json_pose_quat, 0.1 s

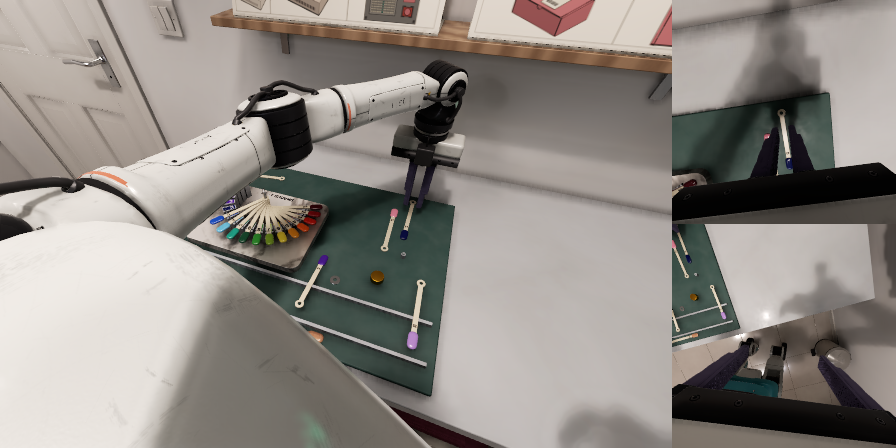R 326 -152 301, 0 0 -100, 0 -100 0, 128. L 624 278 46, 0 0 -100, 39 -92 0, 18. Base. Camera 128 55 501, 50 48 -72, 69 -73 0
{"right": {"position": [0.326, -0.152, 0.301], "rotation": [0.000, -1.000, 0.000, 0.000], "gripper": 0.128}, "left": {"position": [0.624, 0.278, 0.046], "rotation": [0.000, -0.980, -0.201, 0.000], "gripper": 0.018}, "base": [0.000, 0.000, 0.000]}

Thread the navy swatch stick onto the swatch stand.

{"left": {"position": [0.622, 0.278, 0.033], "rotation": [0.000, -0.979, -0.205, 0.001]}}
